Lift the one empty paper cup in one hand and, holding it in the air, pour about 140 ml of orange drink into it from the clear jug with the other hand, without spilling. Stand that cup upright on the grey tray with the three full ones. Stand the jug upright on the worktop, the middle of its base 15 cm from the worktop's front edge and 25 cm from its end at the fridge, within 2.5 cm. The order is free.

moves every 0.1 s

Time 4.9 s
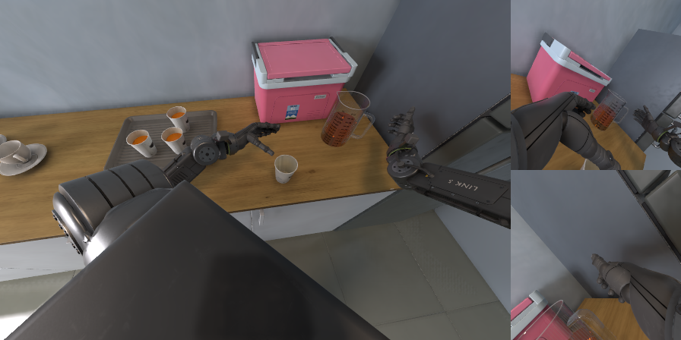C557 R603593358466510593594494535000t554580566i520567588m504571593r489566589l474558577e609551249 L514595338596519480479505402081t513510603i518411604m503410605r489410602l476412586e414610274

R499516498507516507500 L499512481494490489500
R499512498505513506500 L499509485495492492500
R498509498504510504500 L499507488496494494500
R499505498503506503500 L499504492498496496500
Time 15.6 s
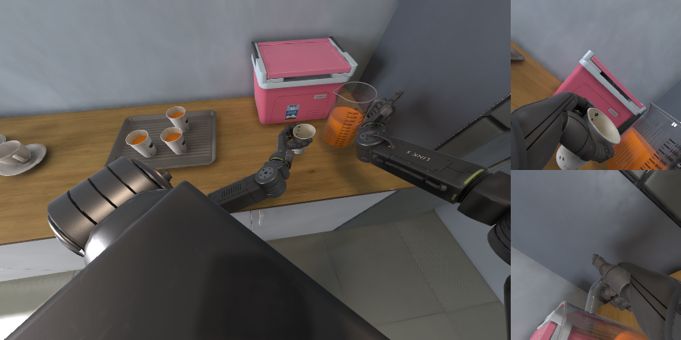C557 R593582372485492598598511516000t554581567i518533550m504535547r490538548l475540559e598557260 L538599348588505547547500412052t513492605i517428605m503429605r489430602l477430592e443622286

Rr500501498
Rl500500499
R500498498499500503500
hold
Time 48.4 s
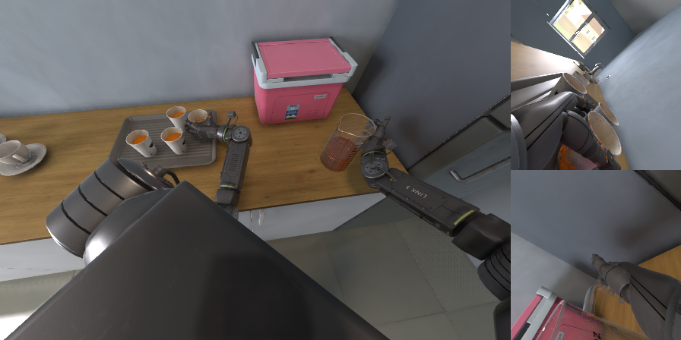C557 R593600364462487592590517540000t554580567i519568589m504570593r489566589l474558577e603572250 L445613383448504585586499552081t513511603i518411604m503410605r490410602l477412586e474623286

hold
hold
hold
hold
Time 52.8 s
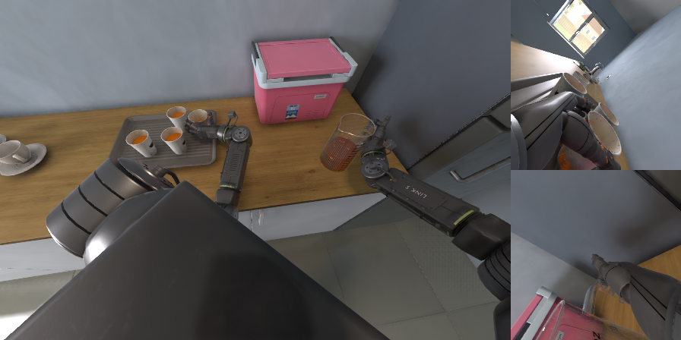C557 R593600364462487592590517540000t554580567i519568589m504570593r489566589l474558577e603572250 L445613383448504585586499552081t513511603i518411604m503410605r490410602l477412586e474623286

hold
hold
hold
hold
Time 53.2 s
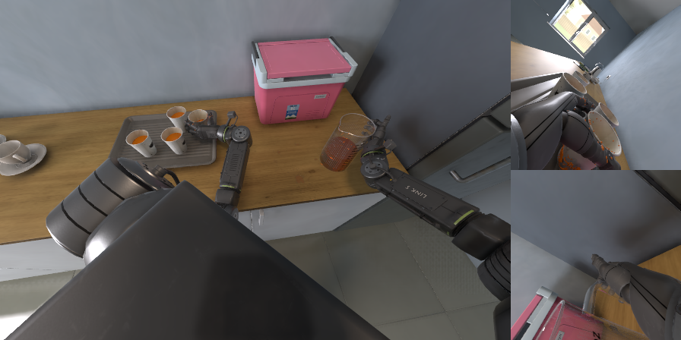C557 R593600364462487592590517540000t554580567i519568589m504570593r489566589l474558577e603572250 L445613383448504585586499552081t513511603i518411604m503410605r490410602l477412586e474623286

hold
hold
hold
hold
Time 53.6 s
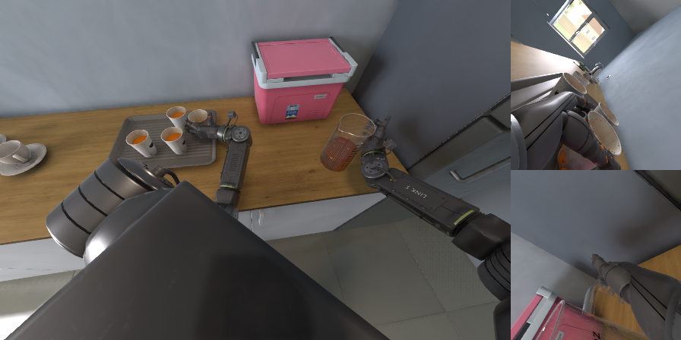C557 R593600364462487592590517540000t554580567i519568589m504570593r489566589l474558577e603572250 L445613383448504585586499552081t513511603i518411604m503410605r490410602l477412586e474623286

hold
hold
hold
hold
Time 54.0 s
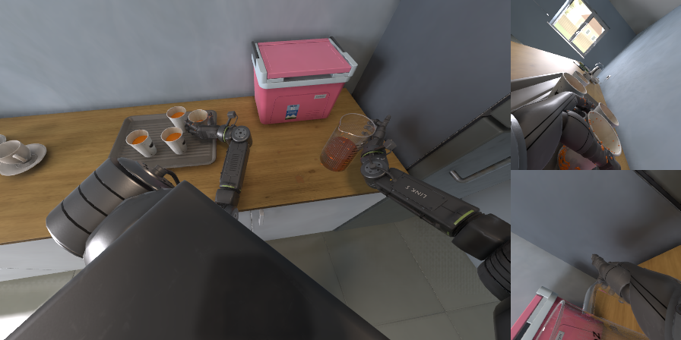C557 R593600364462487592590517540000t554580567i519568589m504570593r489566589l474558577e603572250 L445613383448504585586499552081t513511603i518411604m503410605r490410602l477412586e474623286

hold
hold
hold
hold
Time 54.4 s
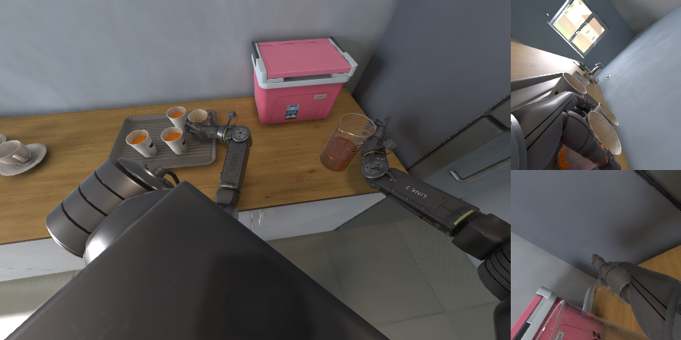C557 R593600364462487592590517540000t554580567i519568589m504570593r489566589l474558577e603572250 L445613383448504585586499552081t513511603i518411604m503410605r490410602l477412586e474623286

hold
hold
hold
hold
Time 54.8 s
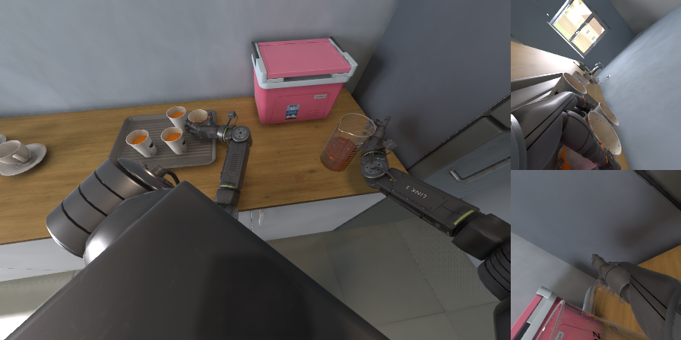C557 R593600364462487592590517540000t554580567i519568589m504570593r489566589l474558577e603572250 L445613383448504585586499552081t513511603i518411604m503410605r490410602l477412586e474623286

hold
hold
hold
hold
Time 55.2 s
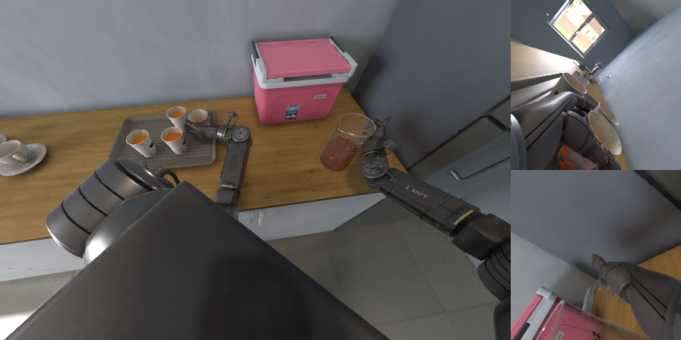C557 R593600364462487592590517540000t554580567i519568589m504570593r489566589l474558577e603572250 L445613383448504585586499552081t513511603i518411604m503410605r490410602l477412586e474623286

hold
hold
hold
hold
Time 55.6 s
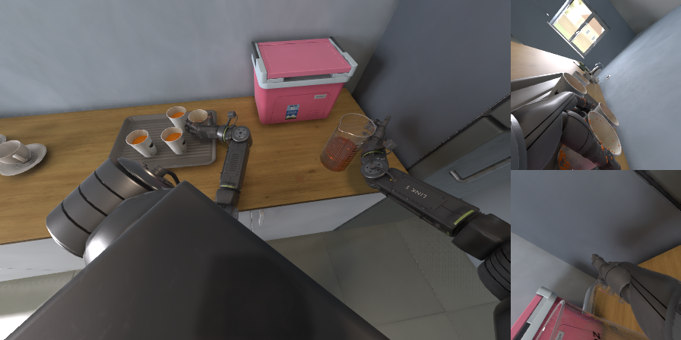C557 R593600364462487592590517540000t554580567i519568589m504570593r489566589l474558577e603572250 L445613383448504585586499552081t513511603i518411604m503410605r490410602l477412586e474623286

hold
hold
hold
hold
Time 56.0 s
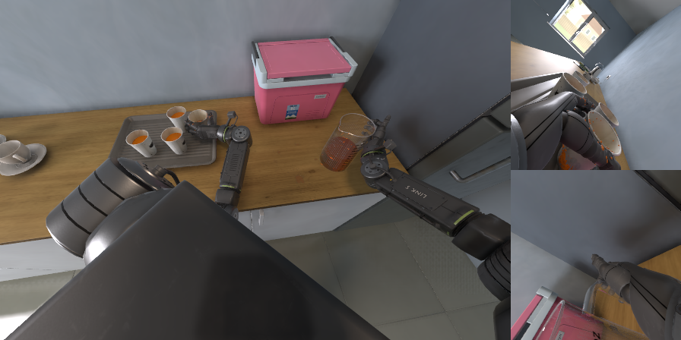C557 R593600364462487592590517540000t554580567i519568589m504570593r489566589l474558577e603572250 L445613383448504585586499552081t513511603i518411604m503410605r490410602l477412586e474623286

hold
hold
hold
hold
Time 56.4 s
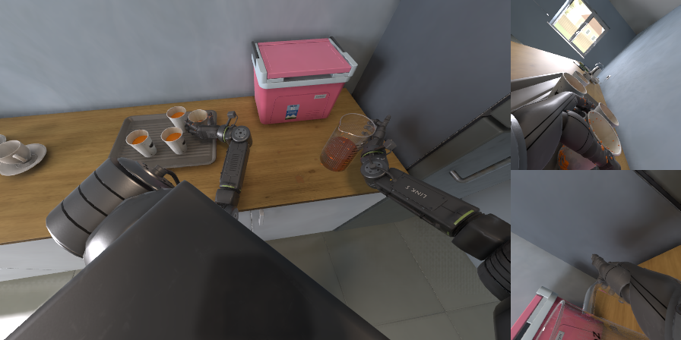C557 R593600364462487592590517540000t554580567i519568589m504570593r489566589l474558577e603572250 L445613383448504585586499552081t513511603i518411604m503410605r490410602l477412586e474623286

R503499496 L500494499
R506499493 L500487498e498499503
R511498490 L501479498e498499503
R515498486 L501474497500501500500e499499504
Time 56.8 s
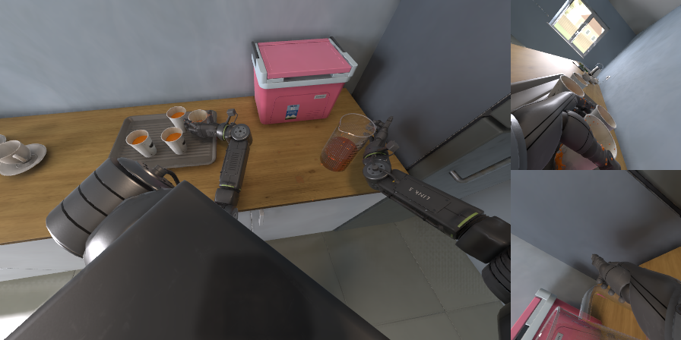C557 R595600362462487592590517540000t554580567i519568589m504570593r489566589l474558577e604572248 L445609383448504585586499552081t513511603i518411604m503410605r490410602l477412586e473623286

R519497483 L502468497500502500500e500499503
R523496480 L502463495500503500500e501499503
R526493477 L504459493501504500500
R527492476 L506459491501506500500
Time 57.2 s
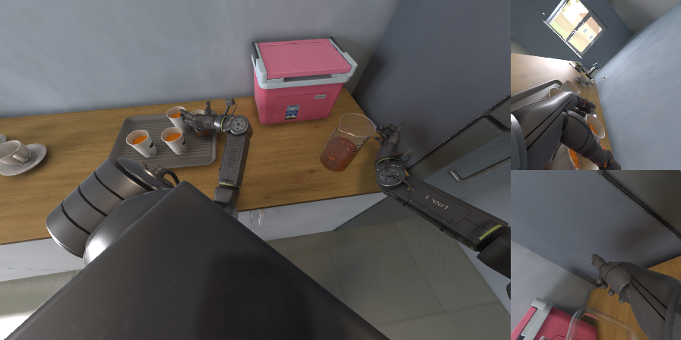C557 R602599356462487592590517540000t554580567i519568589m504570593r489566589l474558577e609570242 L446598382451505587587499549081t513511603i518411604m503410605r490410602l477412586e474622287

R525491478 L508460489501508501500e497501499
R521491481 L510462487500510501500e495502497
R517491485 L511468487500510500500e494502495
R512492488 L512474487500510500500e492502495
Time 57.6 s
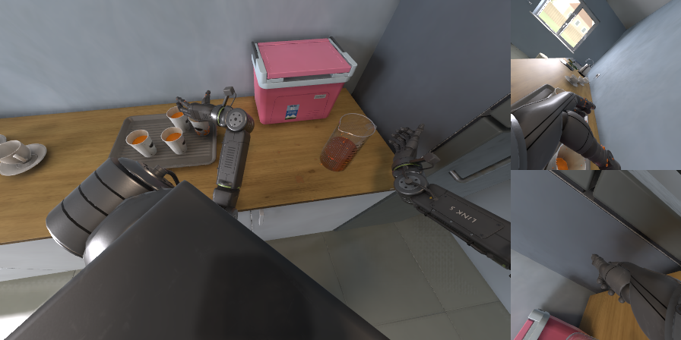C557 R610596350462487592590517540000t554580567i519568589m504570593r489566589l474558577e613568235 L450585378461505592592499539081t513511603i518411604m503410605r490410602l477412586e473623286

L511481488501509500500e492502495
R504497496 L509486490501508501500
L506491493
L503495496500503500500
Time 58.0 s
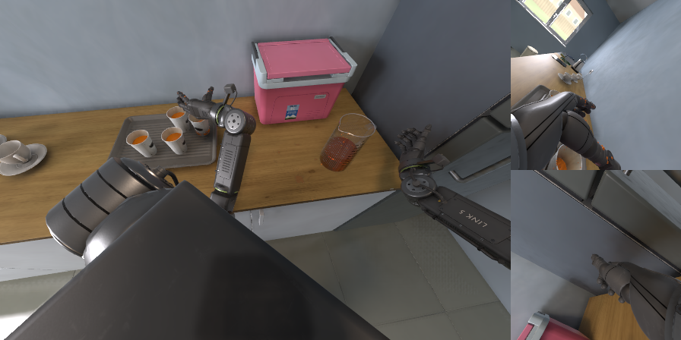C557 R612595348462487592590517540000t554580567i519568589m504570593r489566589l474558577e614567233 L454579375470504595595499531081t513511603i518411604m503410605r490410602l477412586e471624284

hold
hold
L499500500
hold
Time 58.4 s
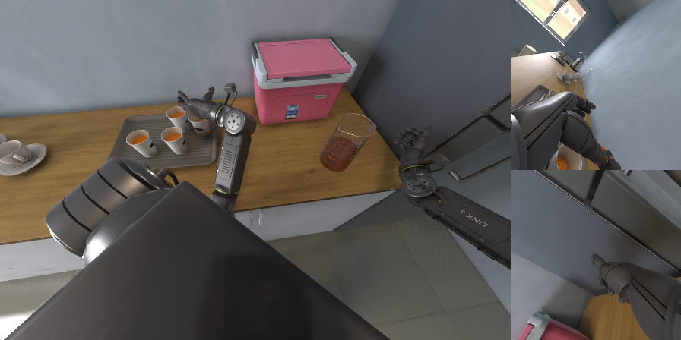C557 R612595348462487592590517540000t554580567i519568589m504570593r489566589l474558577e614567233 L454579375471505595596499529081t513511603i518411604m503410605r490410602l477412586e471624284

hold
hold
R498500501
hold
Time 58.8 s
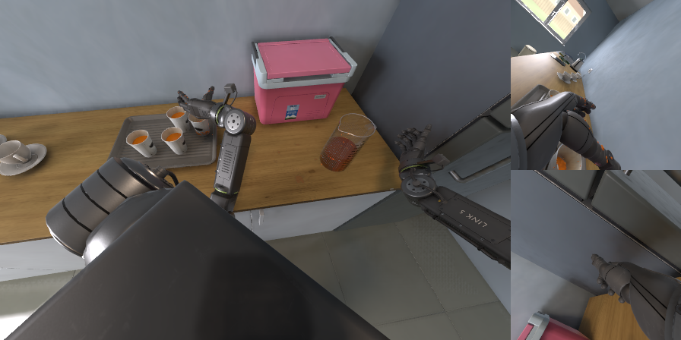C557 R612595348462487592590517540000t554580567i519568589m504570593r489566589l474558577e614567233 L454579375471504595596499529081t513511603i518411604m503410605r490410602l477412586e471624284

hold
hold
hold
hold
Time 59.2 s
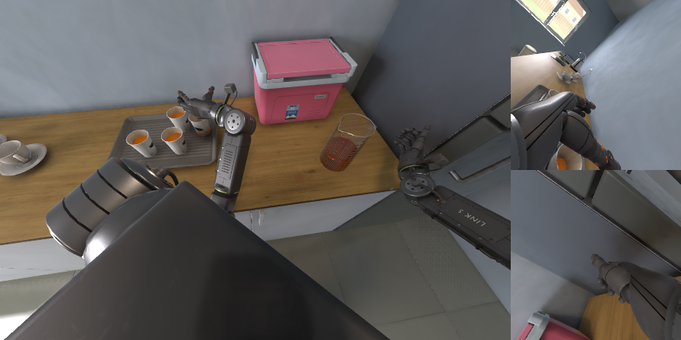C557 R612595349462487592590517540000t554580567i519568589m504570593r489566589l474558577e614567233 L454579375471504595596499529081t513511603i518411604m503410605r490410602l477412586e471624284

hold
hold
hold
hold
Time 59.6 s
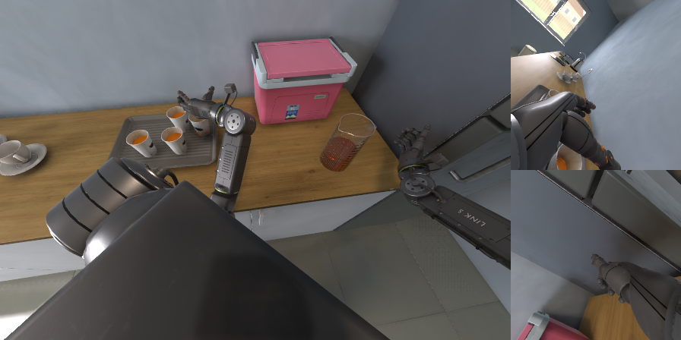C557 R612595349462487592590517540000t554580567i519568589m504570593r489566589l474558577e614567233 L454579375471504595596499529081t513511603i518411604m503410605r490410602l477412586e471624284

hold
hold
hold
hold
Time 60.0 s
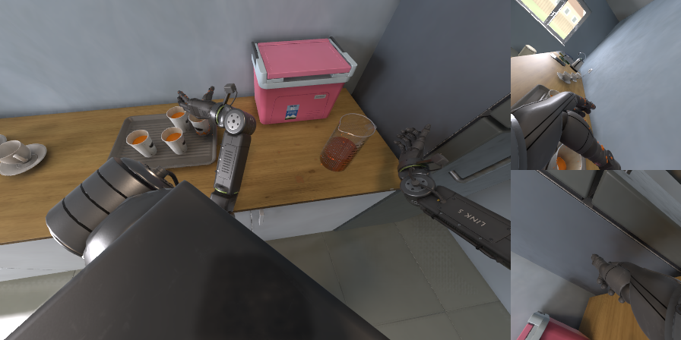C557 R612595349462487592590517540000t554580567i519568589m504570593r489566589l474558577e614567233 L454579375471504595596499529081t513511603i518411604m503410605r490410602l477412586e471624284

hold
hold
hold
hold
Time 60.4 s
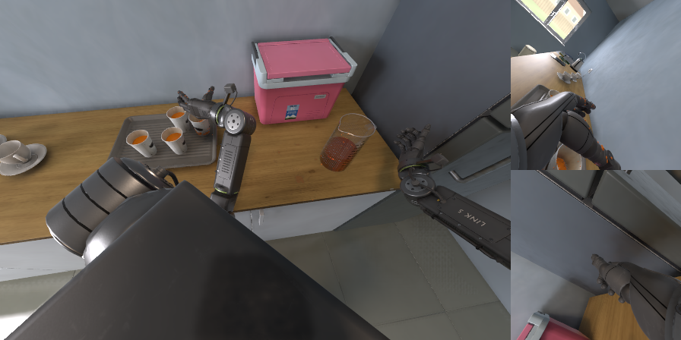C557 R612595349462487592590517540000t554580567i519568589m504570593r489566589l474558577e614567233 L454579375471504595596499529081t513511603i518411604m503410605r490410602l477412586e471624284

hold
hold
hold
hold
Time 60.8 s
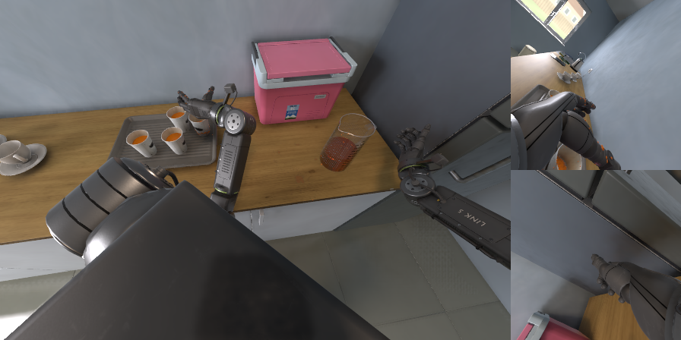C557 R612595349462487592590517540000t554580567i519568589m504570593r489566589l474558577e614567233 L454579375471504595596499529081t513511603i518411604m503410605r490410602l477412586e471624284

hold
